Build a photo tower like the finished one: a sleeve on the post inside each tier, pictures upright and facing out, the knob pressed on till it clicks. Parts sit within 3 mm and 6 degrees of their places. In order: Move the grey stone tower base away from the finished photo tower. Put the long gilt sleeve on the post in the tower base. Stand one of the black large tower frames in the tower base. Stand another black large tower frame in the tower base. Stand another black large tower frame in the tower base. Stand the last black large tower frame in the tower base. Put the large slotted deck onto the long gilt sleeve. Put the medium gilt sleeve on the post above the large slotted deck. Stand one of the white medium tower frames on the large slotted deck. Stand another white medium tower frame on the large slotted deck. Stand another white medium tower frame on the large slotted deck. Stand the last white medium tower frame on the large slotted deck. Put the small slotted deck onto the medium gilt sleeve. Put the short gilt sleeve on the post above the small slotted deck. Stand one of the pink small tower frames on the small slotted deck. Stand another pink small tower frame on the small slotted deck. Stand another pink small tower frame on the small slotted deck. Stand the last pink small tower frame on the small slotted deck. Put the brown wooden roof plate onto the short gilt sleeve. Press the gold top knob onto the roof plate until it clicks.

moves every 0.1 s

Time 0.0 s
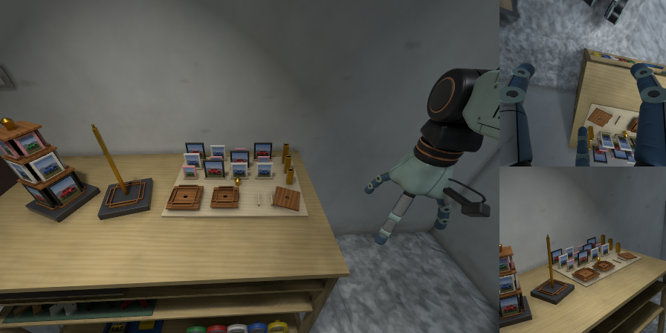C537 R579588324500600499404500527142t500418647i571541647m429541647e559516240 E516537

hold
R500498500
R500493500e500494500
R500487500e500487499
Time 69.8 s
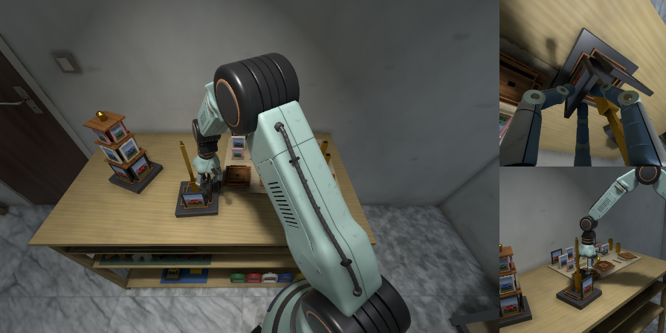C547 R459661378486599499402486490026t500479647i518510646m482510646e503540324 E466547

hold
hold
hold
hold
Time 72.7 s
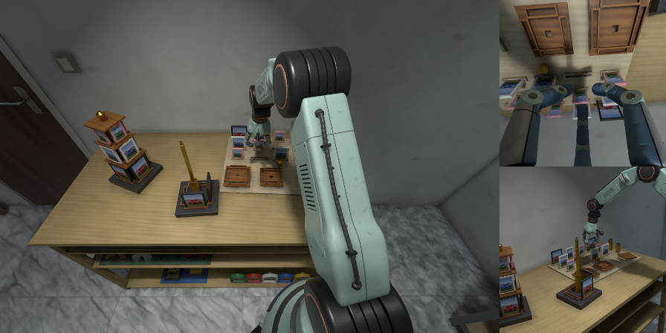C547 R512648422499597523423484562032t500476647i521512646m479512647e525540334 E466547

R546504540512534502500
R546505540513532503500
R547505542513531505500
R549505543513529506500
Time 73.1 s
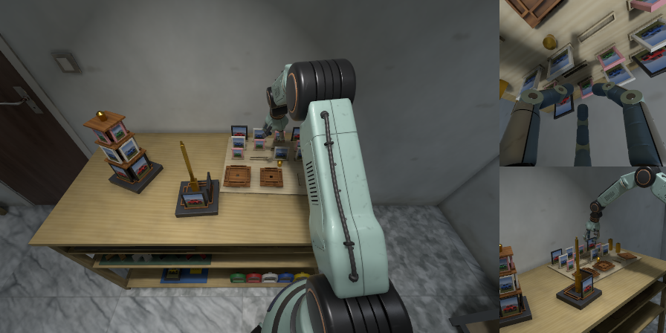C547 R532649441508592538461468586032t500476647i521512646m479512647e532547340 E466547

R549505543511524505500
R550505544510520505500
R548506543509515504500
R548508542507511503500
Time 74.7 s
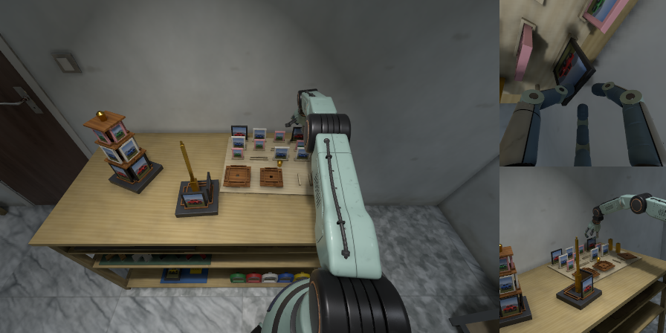C547 R567662471515585550495451587029t500478647i519511647m480511647e549584357 E466547

R501518501t500505500m504498500
R500516501t500505500i496498500m504497500
R500510500t500505500i496498500m504497500
Rt500500499i496497500m504497500
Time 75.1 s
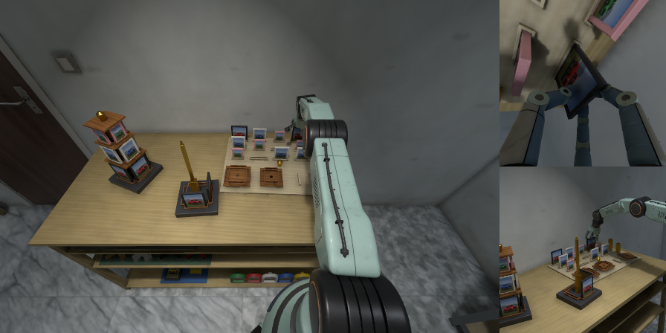C547 R567667472516585550495451587021t500483647i516510647m484510647e549589358 E466547

Rt500499500i495496500m505497500
Rm506496499
Ri495496499m506496499
R500500500i494495499m506496499
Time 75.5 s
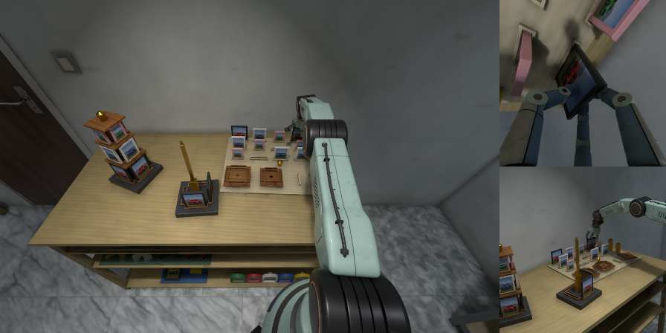C547 R567668471516586549495451587015t500481647i512508647m489507647e549589358 E466547

R500496500m505496499
R500490501i495496499m505496499
R500483501i495496499m505496499
R500479500i495496499m505496499
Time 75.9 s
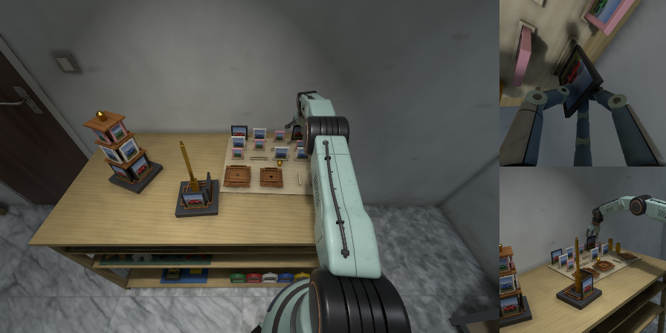C547 R567662471516585550495451587009t500480648i507505647m493504647e549586357 E466547

R500484500t500509496i493495495m507495495
R500493500t500510496i491495494m509495494
Rt500509497i490495494m510496494
Rt500501502i498501501m503501501
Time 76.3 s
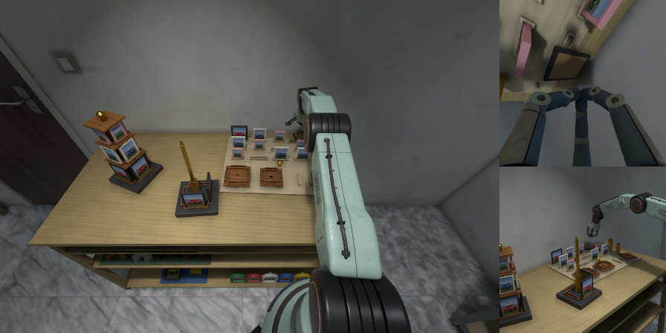C547 R567659471516585550495451587000t500488644i506501645m494501645e549584356 E466547

R500500500t500501502
Rt500502502
Rt500502500i499501499m501501499
Rt500489500i512508499m487509499
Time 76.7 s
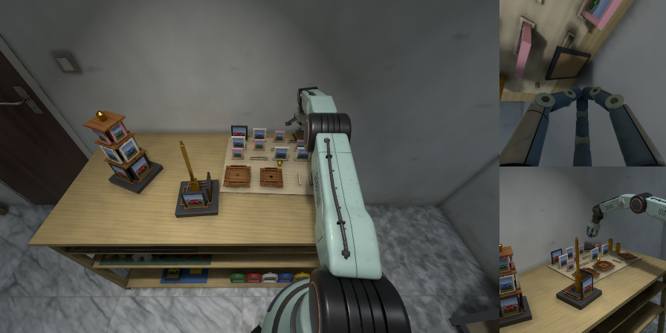C547 R567659471516585550495451587001t500489647i507503647m493503648e549584357 E466547

Rt500487500i514509499m486509499
hold
Rt500495500
Rm497502500
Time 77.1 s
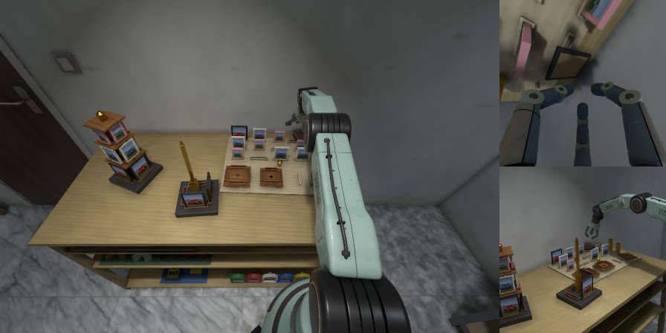C547 R567659471516585550495451587031t500476647i521511647m480511647e549584357 E466547

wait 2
R500499500
R501494500501503502500
R503488499502507505500
R507485498503515511500
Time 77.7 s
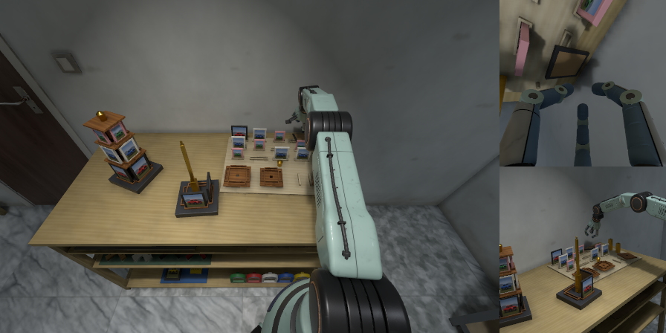C547 R568657471515585550501449586032t500476647i521512647m479512647e550582356 E466547

R511486497505523516500t500494500i504503500m495503500
R513490497506528519500t500483500i515509500m485509500
R512494498506529520500t500472500i525515500m475514500
R510497501505529521500t500465500i531518500m469518500
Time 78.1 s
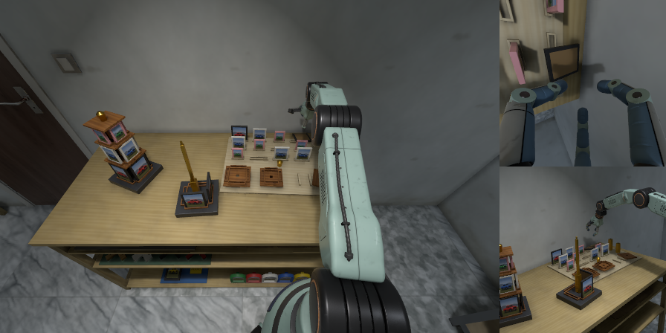C547 R573652470512585552547449572060t500461647i532519647m468519647e553577355 E466547

R507499503505529521500
R503502504505529521500
R499503505505530521500
R497504506504529521500
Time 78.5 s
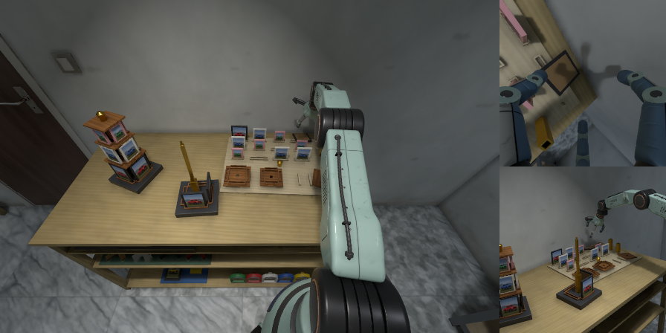C547 R574652472509584553587467538112t500436647i555532647m445532647e555580355 E466547

R496505505504529522500
R498506504504530522500
R499506503504529521500
R499507502503529522500
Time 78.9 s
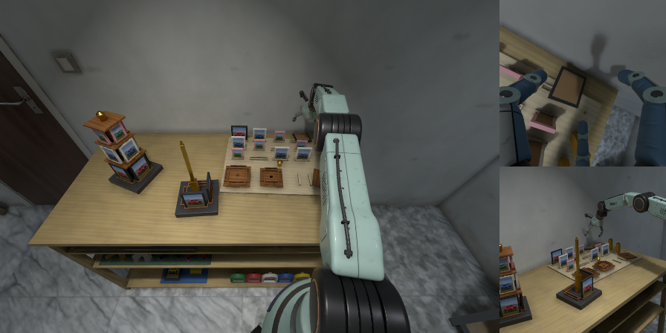C547 R573655474505584555600498494112t500435647i555532647m444532647e556584356 E466547

R500507501503529522500
R501508500503529522500
R501508500503529523500
R501508500502528522500
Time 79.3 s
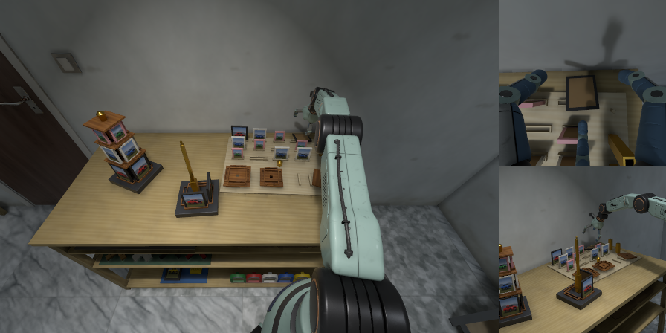C547 R573658474502583556586527457113t500435647i555532647m444532647e557585356 E466547

R501509500501528522500
R501510500501528522500
R501512499502529523500
R501515499501527523500
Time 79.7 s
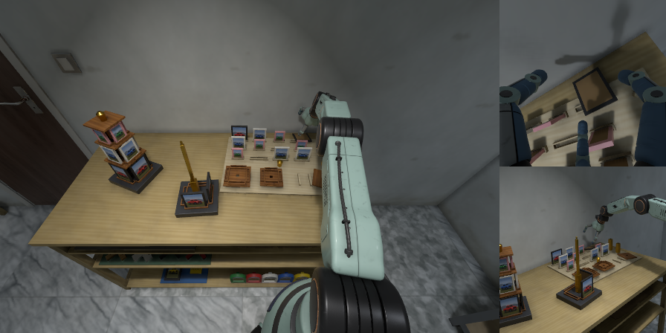C547 R573662474499582557547551428113t500435647i555532647m444532647e558586356 E466547

R501518500501525522500
R501521500500519516500
R500520500500512509500
R500513500500506504500
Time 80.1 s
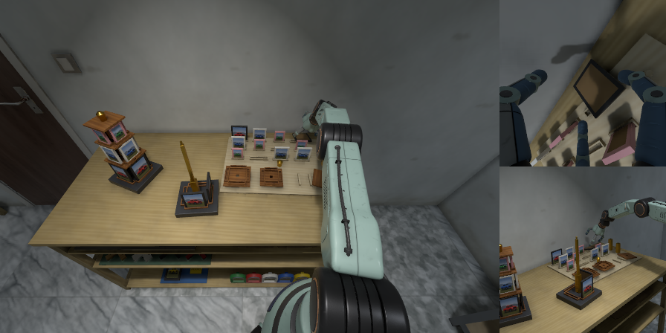C547 R574671474496581559504559419113t500435647i555532647m444532647e559592356 E466547

R500506500
hold
hold
hold
R499503499499500500500
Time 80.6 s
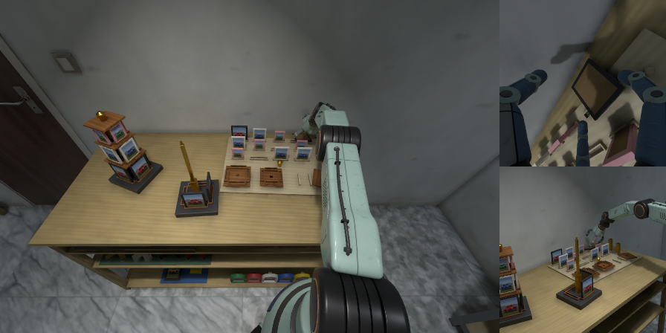C547 R574673474496581559502559419113t500435647i555532647m444532647e559593357 E466547

R498508499498501499500
R497513499498501499500
R498516499
R500513500
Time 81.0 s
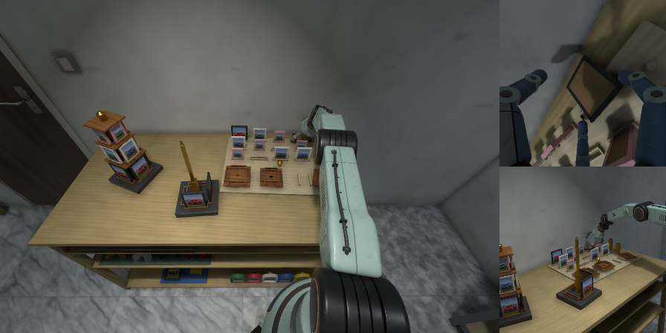C547 R573677473497582557502557418113t500435647i555532647m444532647e559598357 E466547

R500511500
hold
R500502500
hold
Rt500507500i495497500m505497500
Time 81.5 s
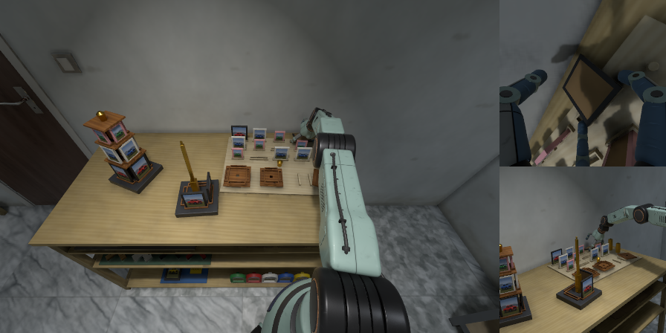C547 R573680473497582557502557418113t500435647i555532647m444532647e559600357 E466547

Rt500513500i490494500m510494500
Rm511494500
Rt500499500i499499500m504498501
Rt500502500i493496500m510494501
